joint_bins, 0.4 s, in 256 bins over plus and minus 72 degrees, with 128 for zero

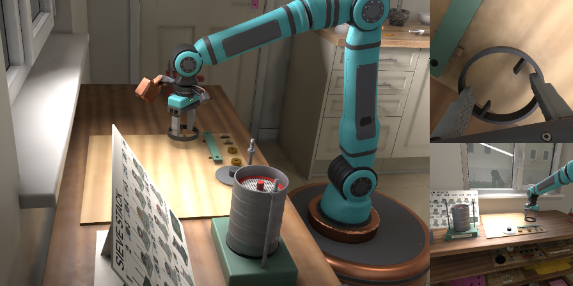R joints 11 5 108 0 67 41, 666 -120 51, 0 0 -100, 80 61 0, 69. Camera 1098 1099 647, -37 -82 -44, -93 37 7

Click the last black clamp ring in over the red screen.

128 128 127 128 130 128 169
